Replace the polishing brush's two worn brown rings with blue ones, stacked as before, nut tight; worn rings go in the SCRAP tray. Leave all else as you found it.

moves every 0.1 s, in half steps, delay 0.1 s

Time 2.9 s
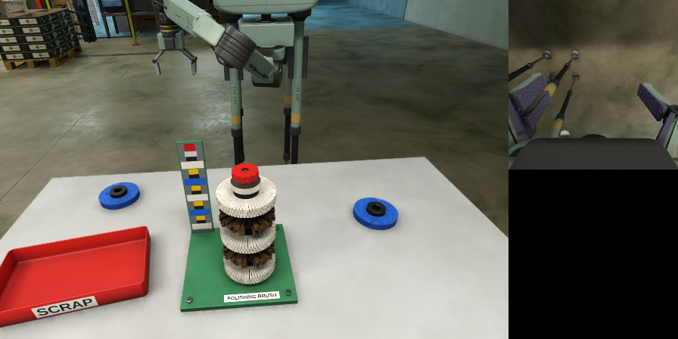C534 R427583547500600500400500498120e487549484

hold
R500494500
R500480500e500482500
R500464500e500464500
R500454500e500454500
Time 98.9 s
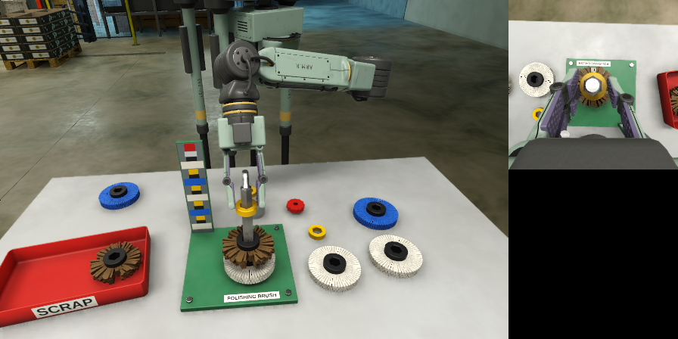C534 R495589366504587451400500492041e569558439

R500420500
R500422500
R500424500
R501430502e486470502
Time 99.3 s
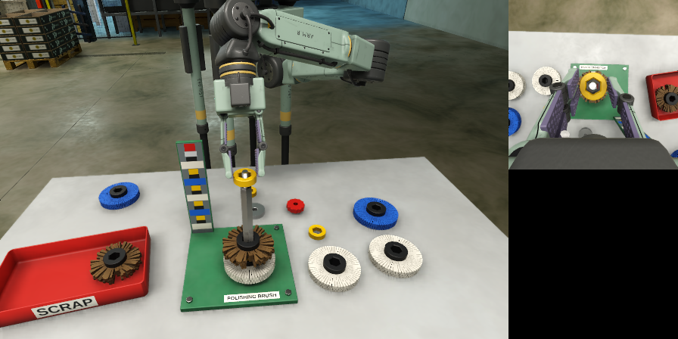C534 R495572366504587451400500492041e566549440

R500444511
R497470525
R495502545500502500500
R494528563
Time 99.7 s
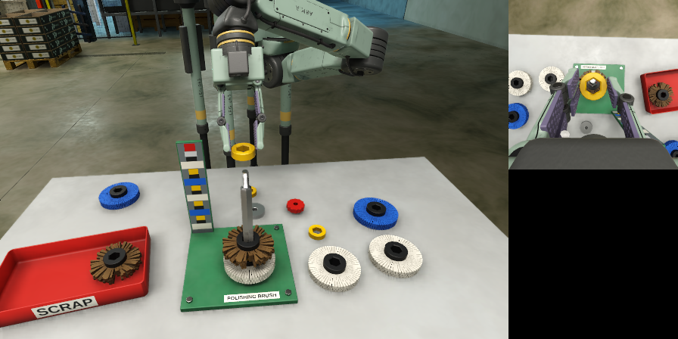C534 R494562370504587450400500492041e564543440

R492544579500502500500
R489550589500504500500
R487556588e532498524
R483562585503502501500e524494520
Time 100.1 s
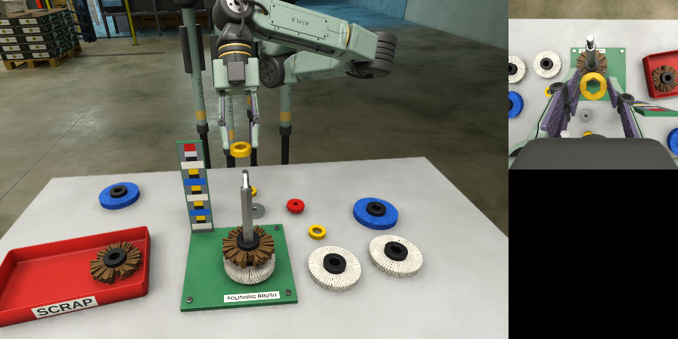C534 R492571387503586449400500494041e571546444

R477568579503502501500
R471574571
R463580557502502499500
R457586546502504499500
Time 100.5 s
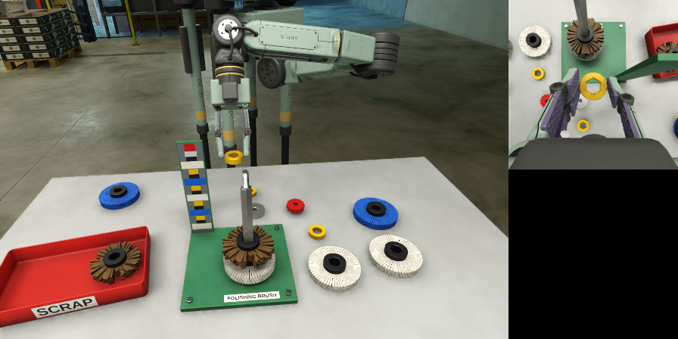C534 R486587404502586449400500495041e574547446

R451588533
R451588523e456534462
R453592517e456542462
R462590512e464540470
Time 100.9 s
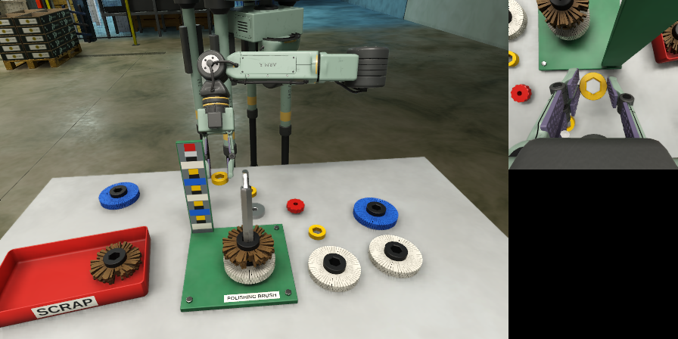C534 R476606410502586450400500497041e566552439

R473590507e476540478
R484586504500502500500e485542485
R492574501e494540490
R498560501
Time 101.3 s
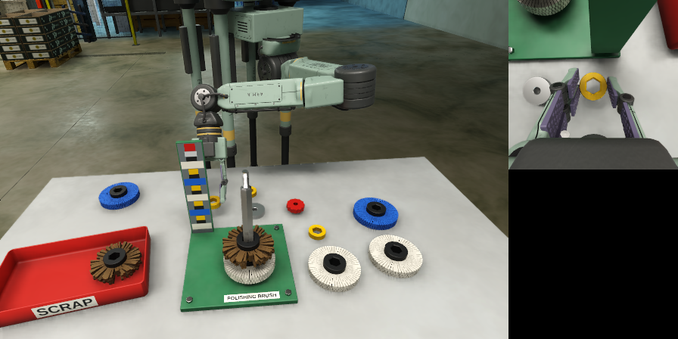C534 R471625411502586450400500497041e559561433

R500538500
R500520500
R500508500
R500504500500500500517
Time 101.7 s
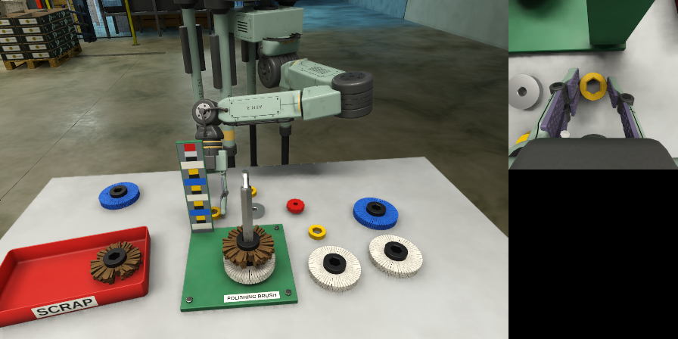C534 R470633411501586450400500497041e558566432

R500504500
hold
hold
hold
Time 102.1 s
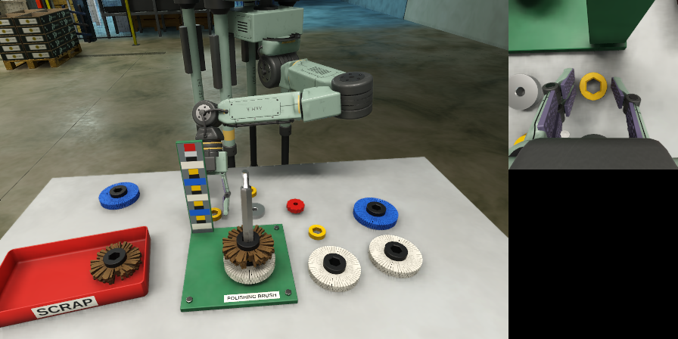C534 R470634411501586450400500498057e558567432

hold
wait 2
R500490506
R500474515
R501452528
